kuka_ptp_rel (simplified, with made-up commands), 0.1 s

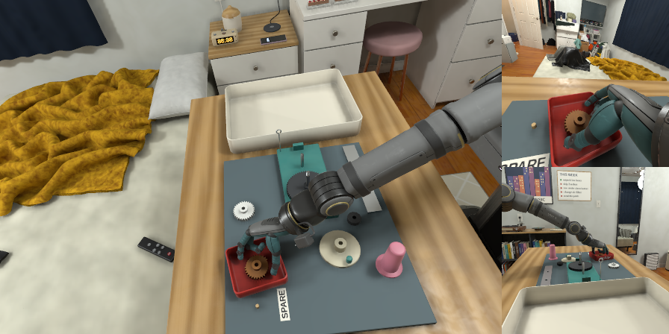R joints -33 74 -31 52 31 11 53, 720 219 40, 31 48 -82, 85 -53 0, 44, tips 12 0 105, 12 76 105, 5 36 62. Torso joints 545. Base. Camera 669 484 634, 6 -66 -75, -99 7 -14

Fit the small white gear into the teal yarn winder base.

PTP_REL {A1 -1.71, A2 -1.01, A3 -2.77, A4 1.71, A5 0.37, A6 0.44, A7 2.73}
GRIP(40.5)
SET_thumb({thumb_x 0.8, thumb_y 0.9, thumb_z -0.1})
